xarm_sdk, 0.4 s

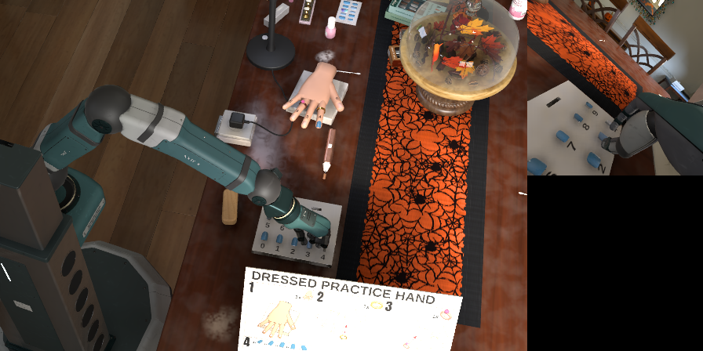R 145 -634 43, 1 -2 -100, 10 -99 2, 8, tips 15 30 125, 16 63 125, 7 44 74. Base. Camera -781 -809 1615, 55 18 -81, 34 -94 2
arm.set_servo_cartesian([145.5, -633.9, 42.9, 179.0, -0.5, 5.7])
arm.set_gripper_position(75)
arm.move_thumb(14.9, 30.1, 124.7)
arm.move_index(15.6, 63.4, 125.2)
arm.move_middle(6.6, 43.8, 73.9)
base.move(0.0, 0.0, 0.0)

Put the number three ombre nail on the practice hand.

arm.set_servo_cartesian([145.1, -630.1, 29.1, 179.3, -0.7, 5.5])
arm.set_gripper_position(77)
arm.move_thumb(14.8, 30.2, 124.5)
arm.move_index(15.0, 64.3, 125.9)
arm.move_middle(6.2, 43.9, 74.1)
